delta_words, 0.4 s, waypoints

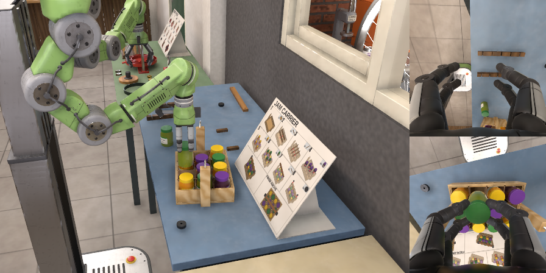R -69 668 1156, 0 100 0, -7 0 100, 28, tips 19 -21 146, 18 22 146, -18 22 146, -18 -21 146. L -307 602 1814, 0 100 0, 97 0 24, 66, tips 19 41 147, 18 -41 146, -18 -41 146, -18 41 147. Base. Camera 841, 0 48 88, 100 1 0

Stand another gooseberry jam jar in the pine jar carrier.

R right 1 down 33 close 15t499513495i500480493m500481493r500519493 L right 0 open 1t500500500i500499500m500499500r500500500 B500500500
